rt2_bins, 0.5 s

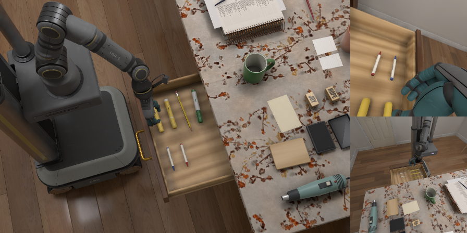R 356 -233 754, 32 2 -95, -40 -90 -16, 25, tips 13 21 104, 18 58 105, 3 59 105. Camera 307 -861 2372, 6 35 -94, 96 -27 -4

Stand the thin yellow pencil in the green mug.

0 156 146 127 106 134 196 174 128 128 128 128 128 128 128 128 128
